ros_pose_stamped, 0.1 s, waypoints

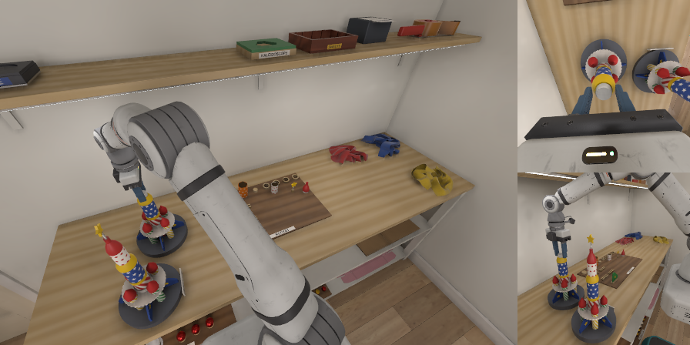R 633 264 1041, 0 0 -100, -100 2 0, 43. Camera 0 115 1586, 68 -31 -66, -42 -91 0
pose: {position: {x: 0.6326, y: 0.2635, z: 1.0410}, orientation: {x: 0.700, y: -0.714, z: 0.000, w: 0.001}}
gripper: {position: 0.0426}

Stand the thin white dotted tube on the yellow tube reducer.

pose: {position: {x: 0.6323, y: 0.2638, z: 1.0502}, orientation: {x: 0.705, y: -0.709, z: -0.001, w: 0.000}}
